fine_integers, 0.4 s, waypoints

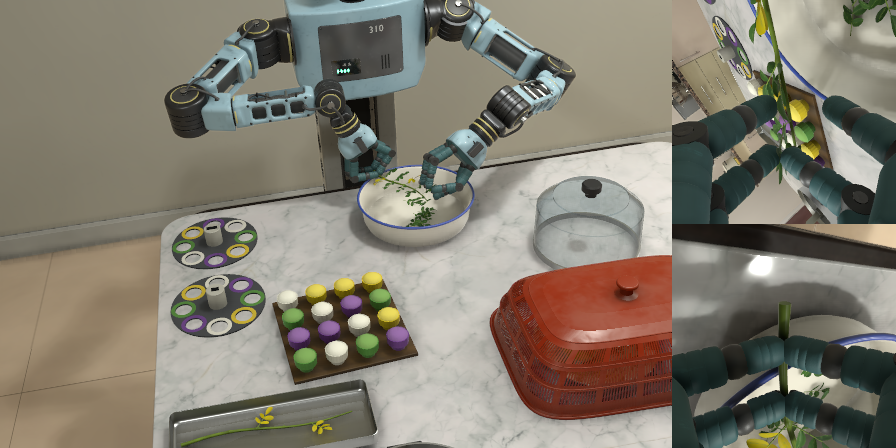R 350 -18 816, 10 41 -91, -21 90 38, 0, tips 19 -6 109, 19 6 109, -19 6 109, -19 -6 108. L 539 59 893, 26 -80 -54, 25 59 -76, 26, tips 18 31 131, 19 -12 131, -19 -10 131, -19 5 129. Base. Camera 1916 -266 1786, -82 7 -57, 15 98 -9
34955,-1833,81553,-2787,29281,6111,0,1857,-598,10851,1857,644,10850,-1857,645,10854,-1857,-574,10835,53862,5930,89346,1561,24803,-12674,2626,1848,3082,13134,1857,-1165,13113,-1857,-951,13146,-1857,531,12900,0,0,0

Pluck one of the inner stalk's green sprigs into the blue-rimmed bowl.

34918,-1812,81375,-2790,29317,6104,46,1857,-3,10373,1857,-341,10063,-1857,-299,10104,-1857,386,10085,53459,6121,90563,3742,23642,-11570,2581,1848,3032,13138,1857,-1049,13096,-1857,-237,12865,-1857,-117,12593,2,2,0
